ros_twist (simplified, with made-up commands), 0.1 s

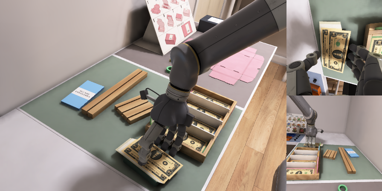R 481 60 46, 6 31 -95, -19 -93 -31, 87, tips 0 -56 176, 30 54 178, 0 54 178, -30 54 178. Camera 330 522 602, 33 -73 -60, -87 -48 10

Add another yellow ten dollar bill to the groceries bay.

twist: {linear: {x: 0.005, y: 0.048, z: -0.012}, angular: {x: 0.00, y: 0.00, z: 0.00}}
gripper: {position: 0.088}
thumb: {thumb_x: 0.000, thumb_y: 0.000, thumb_z: 0.000}
index: {index_x: 0.000, index_y: 0.000, index_z: 0.000}
middle: {middle_x: 0.000, middle_y: 0.000, middle_z: 0.000}
ring: {ring_x: 0.000, ring_y: 0.000, ring_z: 0.000}
